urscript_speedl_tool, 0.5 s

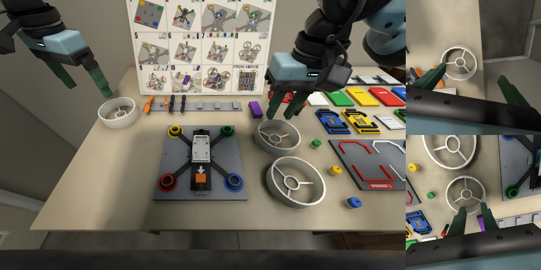R 175 231 244, -1 100 -1, -100 -1 0, 31. L -290 216 321, 0 100 0, -94 0 34, 110. Base. Head 0 52. Camera 317, 0 79 62, 100 0 0

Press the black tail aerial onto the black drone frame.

speedl(in_tool([-0.135, -0.182, -0.010, 0.00, -0.01, 0.00]), a=5) # right
rq_move(184) # right
speedl(in_tool([0.000, 0.000, 0.000, 0.00, 0.00, 0.00]), a=5) # left
rq_move(1) # left
set_base([0.000, 0.000, 0.000])
set_head([0.00, 0.00])
